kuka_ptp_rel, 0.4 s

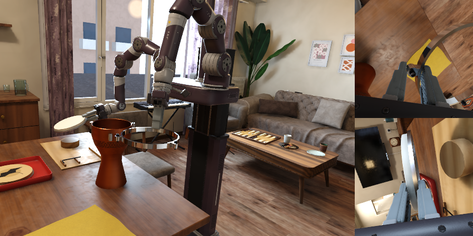R joints 67 67 49 66 -59 -74 -92, 390 -491 171, 95 -12 -29, -29 3 -96, 17. L joints 2 22 23 120 -87 11 35, 416 244 321, 24 20 -95, 71 64 32, 26. Torso joints 876. Base. Camera 945 935 575, -65 -72 -24, -75 65 8

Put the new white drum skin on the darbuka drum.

R: PTP_REL {A1 -1.05, A2 -11.19, A3 4.32, A4 9.52, A5 -4.97, A6 -4.16, A7 -2.14}
R: GRIP(0.3)
L: GRIP(0.0)
